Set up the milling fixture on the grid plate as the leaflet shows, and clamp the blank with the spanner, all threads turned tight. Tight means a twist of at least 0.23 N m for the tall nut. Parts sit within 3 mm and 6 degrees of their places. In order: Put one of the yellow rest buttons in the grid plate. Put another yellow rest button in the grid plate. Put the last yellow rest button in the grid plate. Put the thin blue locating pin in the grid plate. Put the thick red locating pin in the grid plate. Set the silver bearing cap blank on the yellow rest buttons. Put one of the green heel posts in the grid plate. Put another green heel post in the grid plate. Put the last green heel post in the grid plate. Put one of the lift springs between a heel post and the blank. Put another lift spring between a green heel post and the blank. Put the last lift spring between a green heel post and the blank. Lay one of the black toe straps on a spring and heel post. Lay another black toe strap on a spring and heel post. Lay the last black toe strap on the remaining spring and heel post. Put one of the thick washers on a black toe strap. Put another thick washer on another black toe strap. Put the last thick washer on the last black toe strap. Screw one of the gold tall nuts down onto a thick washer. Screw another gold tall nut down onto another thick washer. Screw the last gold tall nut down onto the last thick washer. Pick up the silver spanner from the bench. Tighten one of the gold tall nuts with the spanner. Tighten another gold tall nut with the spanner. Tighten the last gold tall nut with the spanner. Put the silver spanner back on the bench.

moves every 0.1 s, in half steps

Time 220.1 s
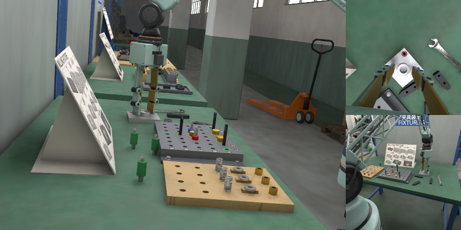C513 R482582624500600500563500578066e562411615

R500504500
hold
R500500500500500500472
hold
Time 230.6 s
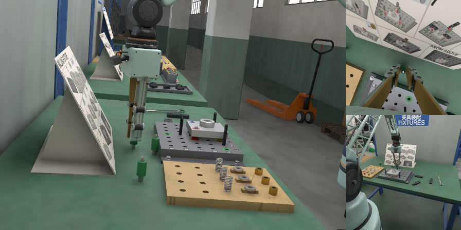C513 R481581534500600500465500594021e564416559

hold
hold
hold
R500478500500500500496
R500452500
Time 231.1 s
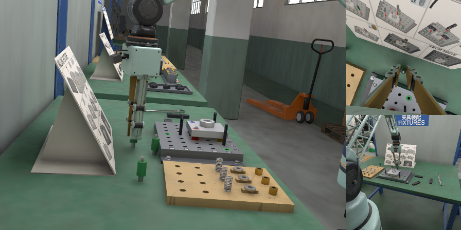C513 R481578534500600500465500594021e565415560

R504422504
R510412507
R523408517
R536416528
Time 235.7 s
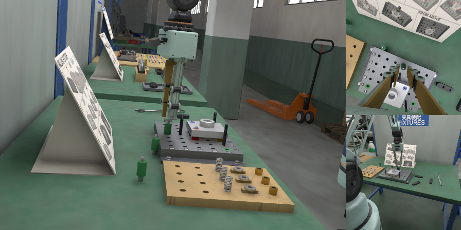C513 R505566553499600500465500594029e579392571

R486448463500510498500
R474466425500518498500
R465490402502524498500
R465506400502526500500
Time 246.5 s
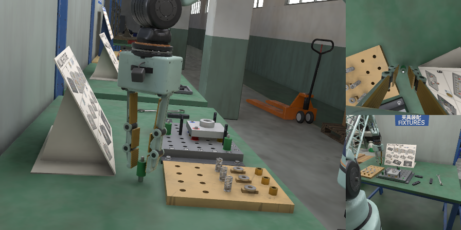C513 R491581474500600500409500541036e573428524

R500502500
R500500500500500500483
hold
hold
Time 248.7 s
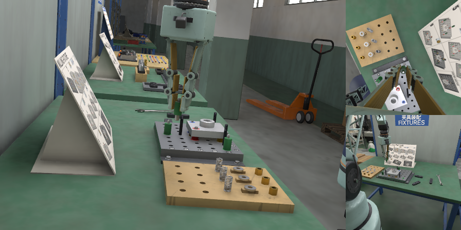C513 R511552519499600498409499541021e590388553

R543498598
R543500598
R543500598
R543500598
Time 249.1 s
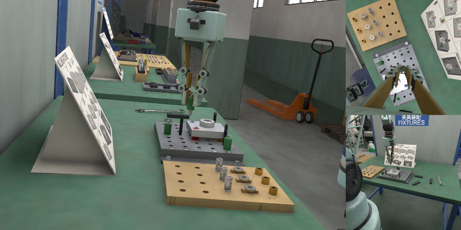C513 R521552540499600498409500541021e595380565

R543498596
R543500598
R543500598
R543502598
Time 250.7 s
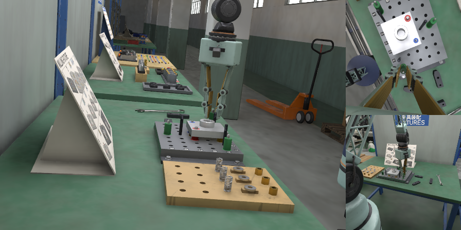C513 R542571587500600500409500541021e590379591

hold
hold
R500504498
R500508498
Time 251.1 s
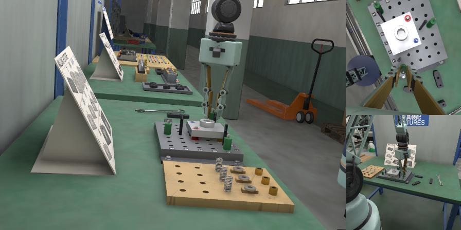C513 R542572587500600500409500541021e590379591

R498510500
R500508500
R500508500
R500510500
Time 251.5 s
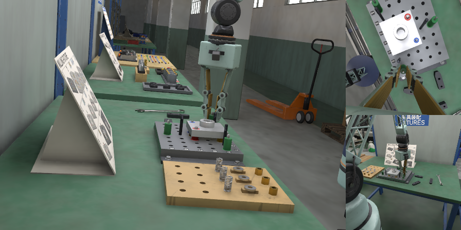C513 R542574587500600500409500541021e588381591

R500510500
R500510500
R500508500
R500508500
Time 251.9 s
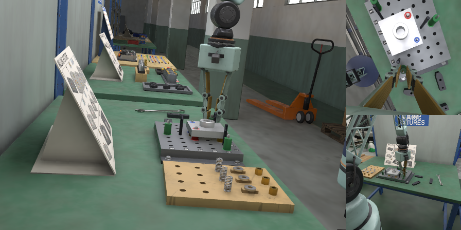C513 R542576587500600500409500541021e586382591

hold
R500502500
hold
hold
R500500500
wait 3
R500500500500500500510
R500500500500500500508
hold
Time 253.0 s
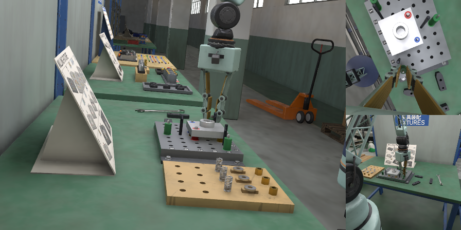C513 R542577587500600500409500541024e586383591

hold
hold
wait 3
R500476500
R500452500
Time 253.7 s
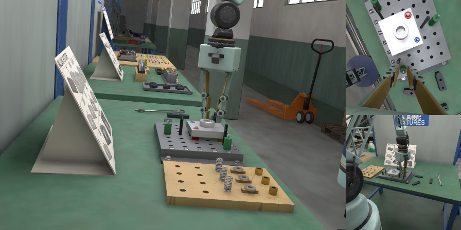C513 R541575587500600500409500541029e587382591

R502436500
R500436494
R498444464500502498500
R498456430500504498500
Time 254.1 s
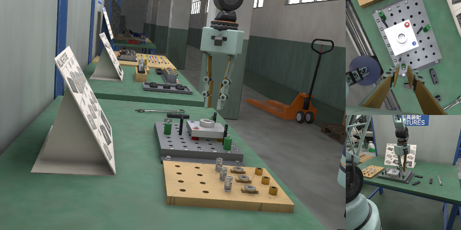C513 R542561584500600499409500542029e598373590

R495476404502506498500
R498486394500508500500
R498492390498508500500
R498494390498506500500
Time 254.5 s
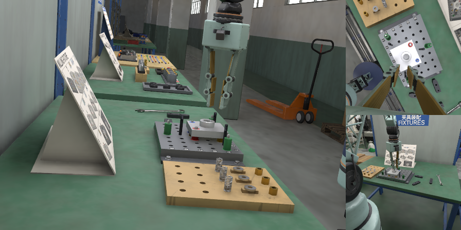C513 R541557562500600501412499547029e601372576

R496496390498506498500
R496498390496508498500
R496500392496508500500
R498500390496506500500
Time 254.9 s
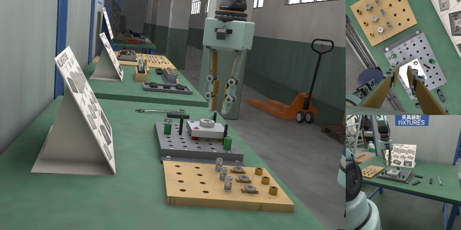C513 R540556539500600502414499552029e602375562

R498502388496506500500
R498504392496506500500
R496506390494506500500
R496506390494508500500
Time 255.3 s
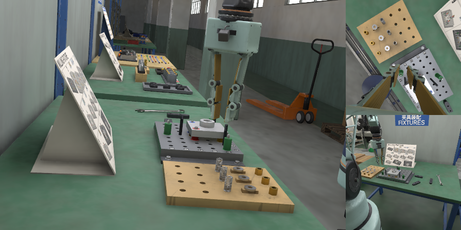C513 R540557515500600502417499556029e603379548

R498510390496508500500
R498514390496506500500
R496520392496506500500
R496526396496506500500
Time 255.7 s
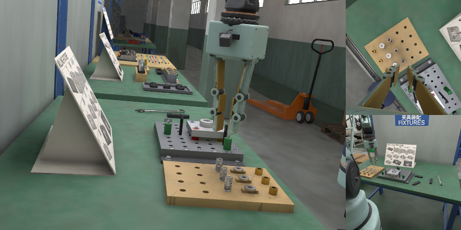C513 R539559494501600502420499560029e603386534

R497540408496506502500
R498548428494506502500
R498548458
R499540484
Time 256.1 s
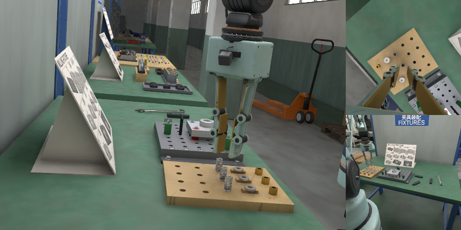C513 R539567476501600502423499563029e600396523

R498522496
hold
R500500502
hold
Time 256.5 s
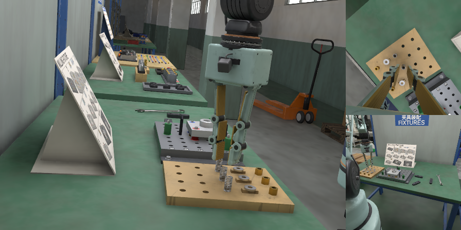C513 R539571475500600500423500563029e599397523

hold
hold
R500514500
R500528502
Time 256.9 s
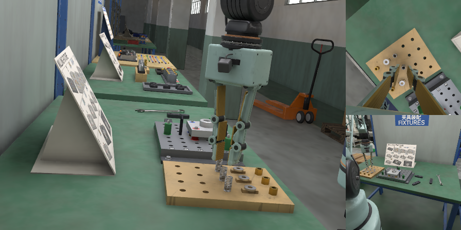C513 R539572475500600500423500563029e598398522

R498534500
R500528500
R500522500
R500518500
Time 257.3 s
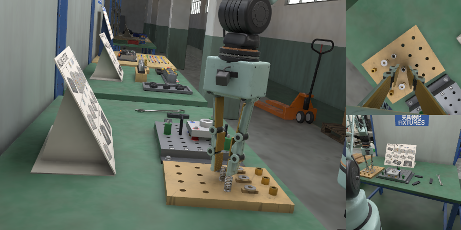C513 R539579475500600500423500563029e596402521

R500510500
hold
hold
R500500500500500500484
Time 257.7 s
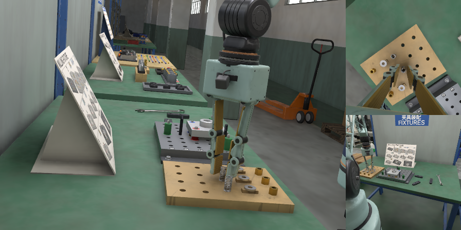C513 R539580475500600500423500563029e595402520

R500500500
hold
hold
hold
hold
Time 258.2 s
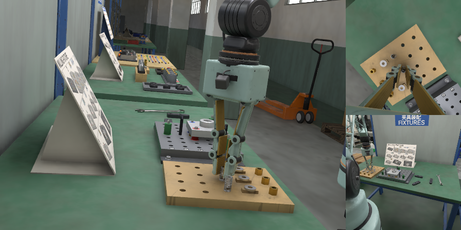C513 R539580475500600500423500563016e595402520

R500474502500500500496
R498444504
R495418518500506500500
R488414537502512500500
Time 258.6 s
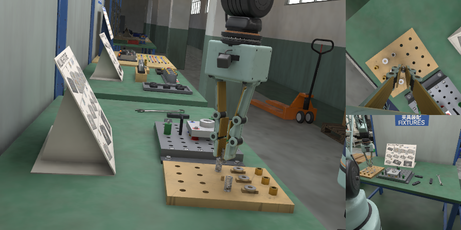C513 R538570477499600499424500565016e599395524

R481422563502518498500
R474436581502522498500
R471458596502526496500
R469472600502528498500
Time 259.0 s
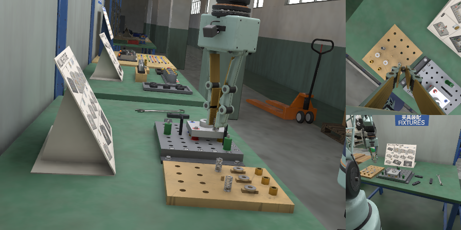C513 R533555496500600499437501578016e602385538

R468484604502530500500
R468490606504530500500
R468496606504530500500
R468502606504530500500
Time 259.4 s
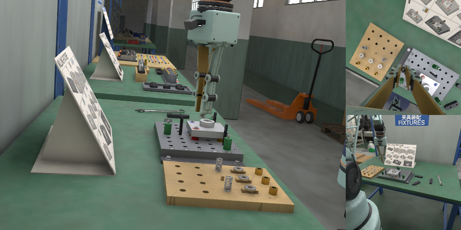C513 R526553516500600499454501589016e598381552

R468502608504530500500
R468502606502530500500
R468506606502530500500
R469508602504528500500
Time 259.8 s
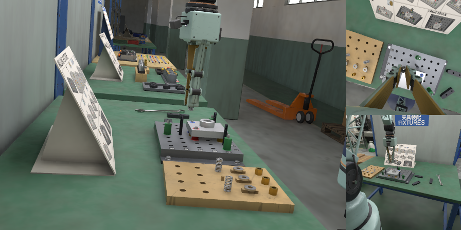C513 R519554542501600498478502597016e593381565

R473514590504524502500
R478518571504520502500
R488526541504512502500
R497528514
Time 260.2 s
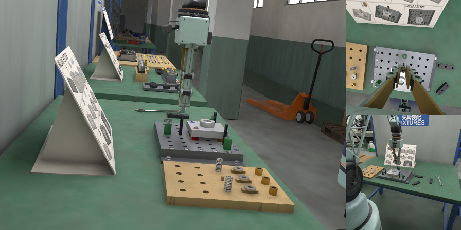C513 R515557554501600498490502599016e589383574

R500520500
hold
hold
R502506500
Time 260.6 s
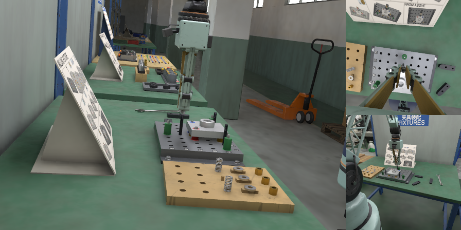C513 R515560554500600500490500599016e588384573

R502514500
R500520500
R500522498
R500534498
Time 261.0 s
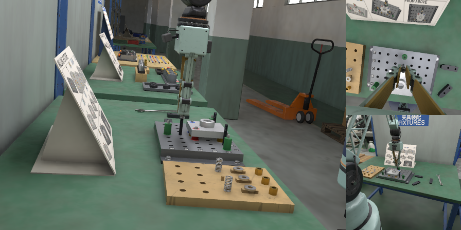C513 R515564554500600500490500599016e586386572

R500546500
R500552500
R500546500
R500534500
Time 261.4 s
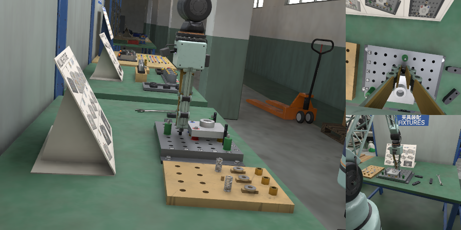C513 R515575554500600500490500599016e580392571

R500522500
R500510500
hold
hold
R500500500500502500510
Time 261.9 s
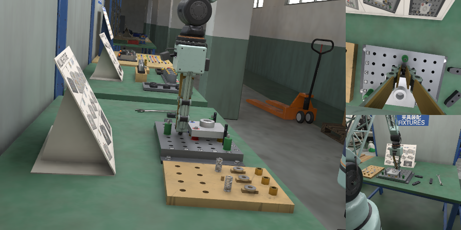C513 R515577554500600500490500599016e578394570

R500500500500502500507
R500500500500500500500
hold
hold
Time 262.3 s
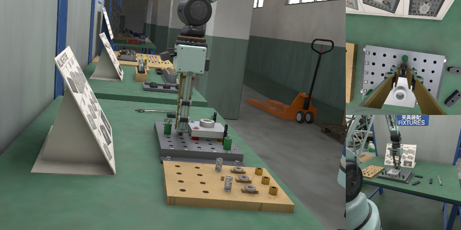C513 R515577554500600500490500600023e578394570

hold
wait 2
R500476500
R500452500
R502434500
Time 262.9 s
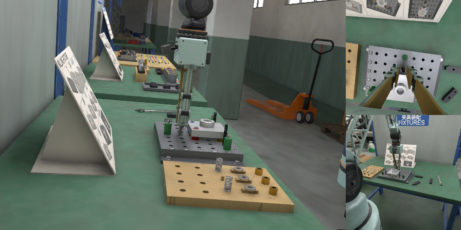C513 R515572554500600500490500600023e581391571

R500434494500502500500
R508444468500510498500
R517458435500520498507
R523476411502528498500
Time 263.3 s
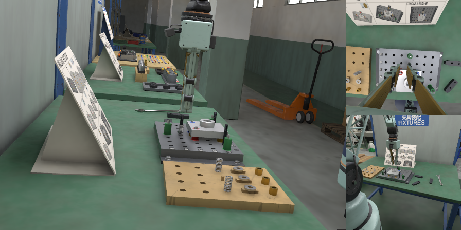C513 R517559547499600500498500600025e589383569

R527484400500530498500
R528492396500532500500
R526496396498532500500
R526498396498532498500
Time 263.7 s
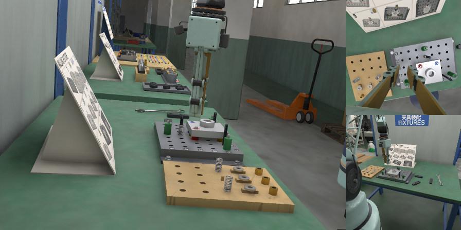C513 R523557522499600501525499597030e594383555

R527498398498532498500
R528500396498532500500
R526500396496532500500
R526502396496532500500
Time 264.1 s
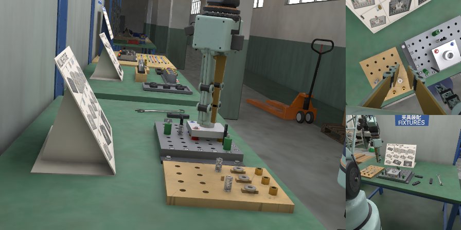C513 R529557500500600501549499587030e598386542

R527506398496532498500
R528508396496532498500
R527514398496532500500
R527520400496532500500
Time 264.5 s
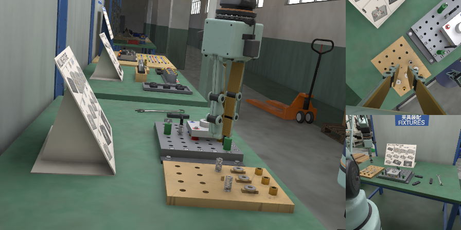C513 R536559477500600501569499573030e602390529

R525528403496530500500
R521540415496526500500
R519548435498520500500
R508548464496510500500
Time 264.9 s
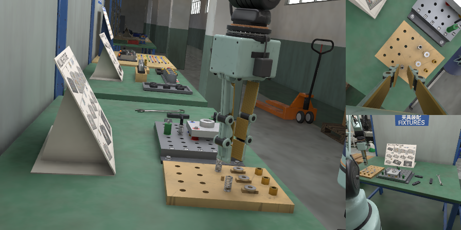C513 R540567461500600502581498559030e602399516

R503540486496504500500
R498520500
hold
hold
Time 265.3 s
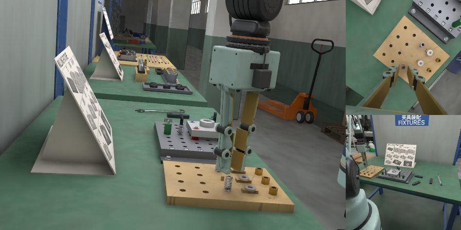C513 R540571460500600501581499558030e601402514

hold
hold
R500514500
R498528500
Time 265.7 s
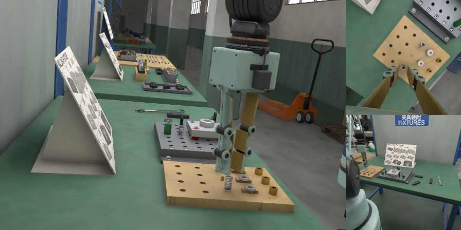C513 R540573460500600500581500558030e600402514

R498536500
R500530500
R502522500
R500518500
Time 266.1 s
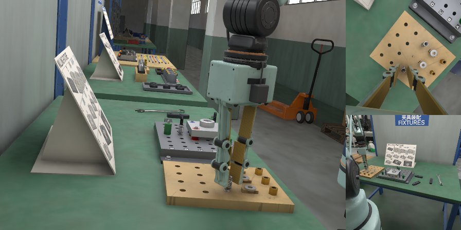C513 R540579460500600500581499558030e598406512

R500510500
hold
hold
R500498500500500500483
hold
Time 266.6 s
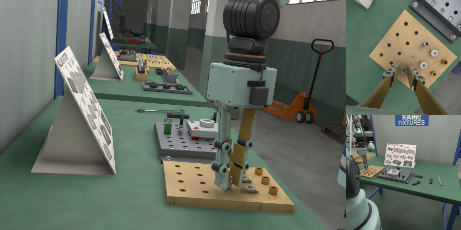C513 R540580460500600500581500558030e598407512

hold
hold
hold
hold
R500476502500500500496
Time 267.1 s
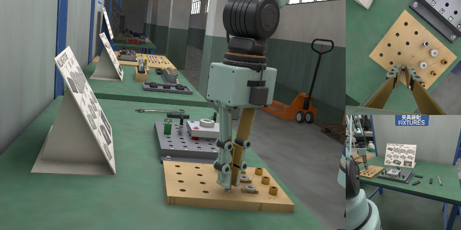C513 R540580460500600500581500558016e598407512

R500448504
R503422516500502500500
R504416534500506500500
R505420558500512498500
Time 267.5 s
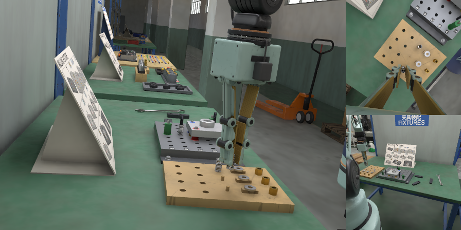C513 R540566464499600499582501557016e603396519

R506434578502516498500
R507456592502518496500
R509468600504518496500
R508482604504520498500
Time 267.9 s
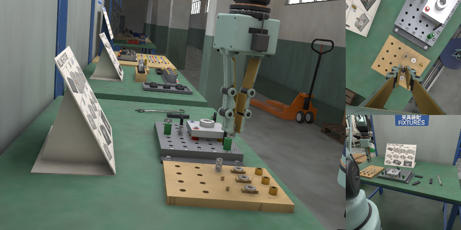C513 R542554483499600498589501545016e607384533

R510490604504520498500
R510496606504520498500
R510500606504520498500
R510504606504520498500
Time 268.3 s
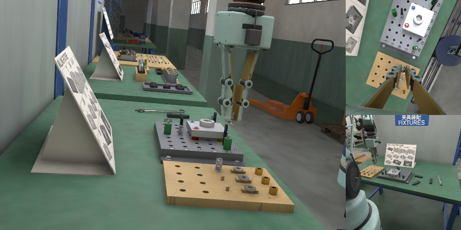C513 R544553505500600498595501531016e608377546

R510504606504520500500
R510504608504520500500
R509508602504520498500
R509514588504518498500
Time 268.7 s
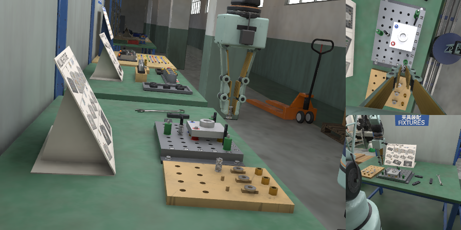C513 R546554525499600498598501518016e607372558

R508520568504514498500
R502526540
R501530514504502500500
R500520500
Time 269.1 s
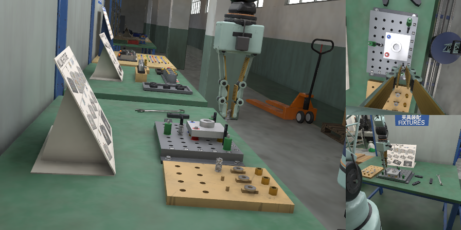C513 R547559538501600499599500510016e604374562

hold
hold
hold
R498508502
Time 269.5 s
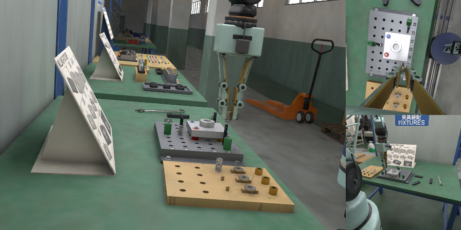C513 R547560537500600500599500510016e603374561

R498514502
R498520500
R500522500
R500534500
